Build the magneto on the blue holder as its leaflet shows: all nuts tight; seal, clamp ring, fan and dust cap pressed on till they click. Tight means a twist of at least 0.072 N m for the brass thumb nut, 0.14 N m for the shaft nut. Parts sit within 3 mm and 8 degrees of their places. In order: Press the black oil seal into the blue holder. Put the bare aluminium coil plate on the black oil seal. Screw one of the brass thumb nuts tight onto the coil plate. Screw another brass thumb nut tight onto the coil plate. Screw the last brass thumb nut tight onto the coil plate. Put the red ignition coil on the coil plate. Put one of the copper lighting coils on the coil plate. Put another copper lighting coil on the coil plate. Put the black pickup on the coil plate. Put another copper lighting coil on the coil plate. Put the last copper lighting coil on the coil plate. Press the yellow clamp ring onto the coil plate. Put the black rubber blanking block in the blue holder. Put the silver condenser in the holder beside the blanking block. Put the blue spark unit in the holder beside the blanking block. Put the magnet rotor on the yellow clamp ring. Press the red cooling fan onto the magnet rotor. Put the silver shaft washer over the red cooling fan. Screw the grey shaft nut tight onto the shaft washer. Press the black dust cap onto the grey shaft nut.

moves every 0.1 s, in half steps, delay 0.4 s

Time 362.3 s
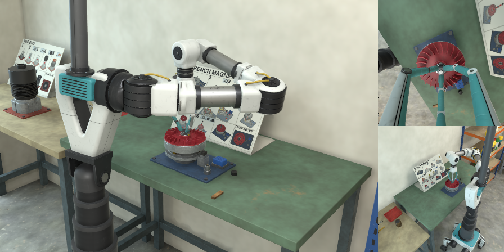C522 R500661646500600500599500486014t500487699i511507699m489507700e563608588

R496498500500640498500m514487493
R496496500502640498500
R496496500500640498500
R496496500502640500500
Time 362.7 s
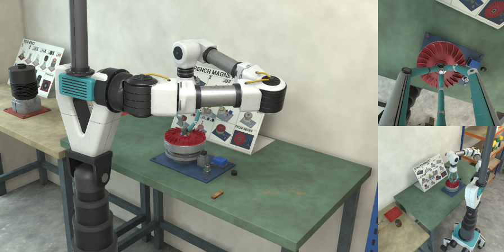C522 R500661646500600500549500413014t500487699i511507699m489507700e563606588

R498498500500638500500e501490486
R498498500500638500500
R498496500500638500500
R496498500500640500500
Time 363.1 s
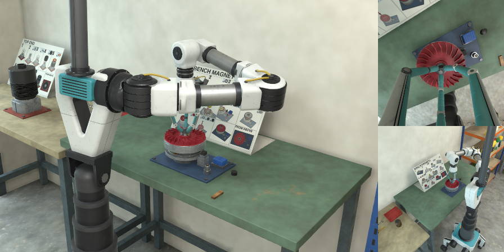C522 R500661646500600500480500402014t500486699i511507699m488507699e563605588

R498496500502640500500
R498496500500640500500e501492486
R498496500500640500500
R498496500500632500500
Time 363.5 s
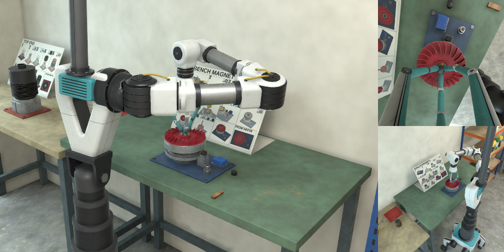C522 R500662646500600500415500447014t500487699i511507699m488507699e563604587

R498498500500594498500
hold
hold
R498496500500504500500
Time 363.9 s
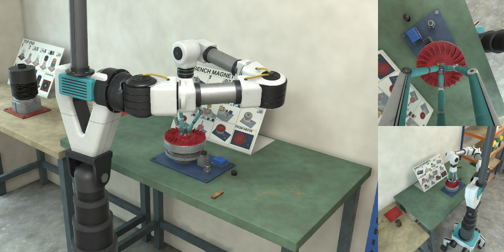C522 R500662646500600500407500536014t500486699i511507699m488507699e563603586

hold
hold
R498496500500490500500t500505498i492496497m507494497
R498496500500474500500t500501500i499500500m500500501
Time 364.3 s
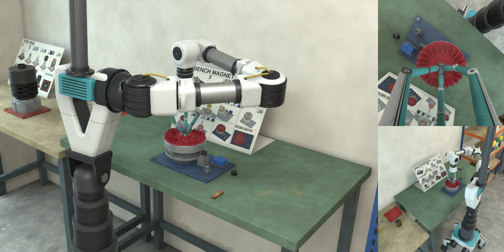C522 R500662646500600500416500555014t500486699i511507699m488507699e563602587

R498496500500436500500t500499500i501500500m499501500e501500490
R498498500500400500500t500498500i501500500m499501500
R496498500500374498500i502500499m498501499
R496498498500364498500t500498500
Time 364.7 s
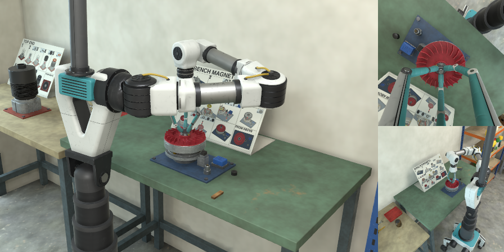C522 R500662646500600500414500551015t500486699i512507699m488507700e563603586

R496498498500360498500e500508494
R496498500500360500500
R496498500500360500500i501501500m499501500
R496498500500360500500
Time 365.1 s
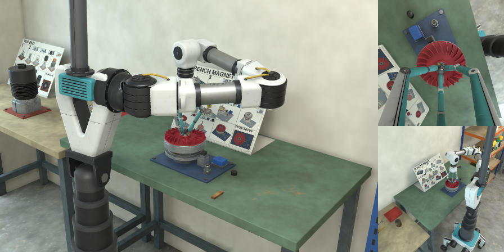C522 R500661646500600500400500498020t500483699i514510700m486508700e563603586

R498498500500360498500t500499500e500508494
R498498500500358498500
R496498500500358498500
R496498498498360500500e500508494
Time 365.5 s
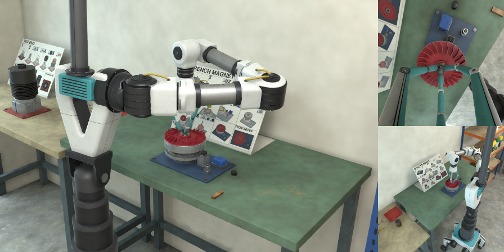C522 R500661646500600500441500419022t500483699i515509699m485509699e563605587

R496498498498360500500
R496498500500360500500
R496498500500360500500e501504490
R498498500500360500500
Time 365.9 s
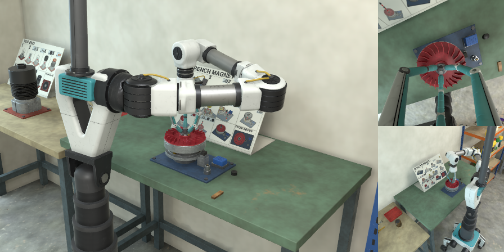C522 R500661646500600500510500401023t500482699i515509699m484509699e563606587

R498498500500360500500i501500500
R498498500500360500500
R496498500500360500500
R496498498500360500500
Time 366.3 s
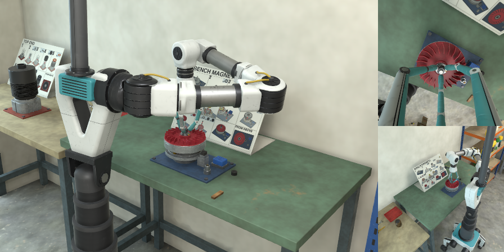C522 R500661646500600500586500448023t500482699i515509699m484509699e563607588

R496498498500360500500e501508490
R498498500500358500500
R498498500500358498500
R496498500500360498500e500504494
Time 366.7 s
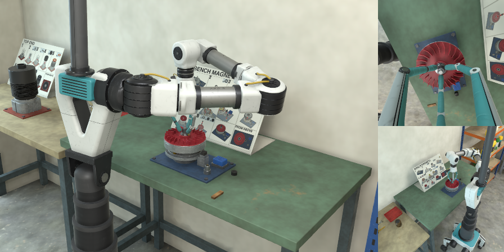C522 R500661646500600500598500518024t500482699i516509699m484509699e563608588

R496498500500360498500
R496496500498368500500
R498496500498406500500
R498498500500450500500
